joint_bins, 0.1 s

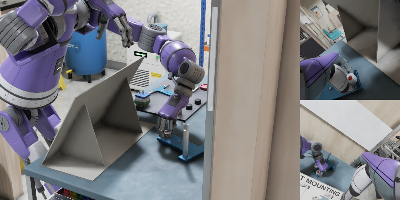R joints 144 64 -71 130 -89 108 -105, 389 -222 378, 0 0 -100, 98 -21 0, 96, tips 15 -12 123, 21 106 124, 4 106 125, -13 107 122. L joints 100 -1 -85 46 109 -69 -67, 526 -114 32, -5 4 -100, 29 96 3, 25, tips 15 -26 125, 24 -67 126, 6 -67 125, -10 -41 65. Torso joints 433. Base. Camera 1013 -1513 798, -34 85 -40, 93 36 0

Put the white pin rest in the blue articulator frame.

128 128 128 128 128 128 128 255 128 128 128 128 128 128 128 128 128 128 128 128 128 128 128 128 128 128 128 64 128 130 129 128 127 128 128 127 128 128 128 128 128 128 128 128
